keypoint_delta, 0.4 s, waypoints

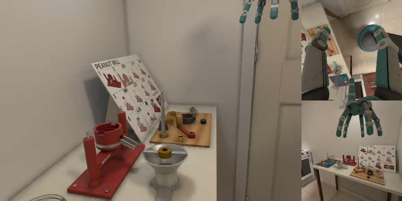R 376 -51 684, 0 100 0, 9 0 -100, 158, tips 0 -90 147, 85 -28 147, 53 73 147, -53 73 147, -85 -28 147. Base. Camera 320, -2 27 96, 100 6 0

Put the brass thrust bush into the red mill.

R504498496499499500499500500 B507490500
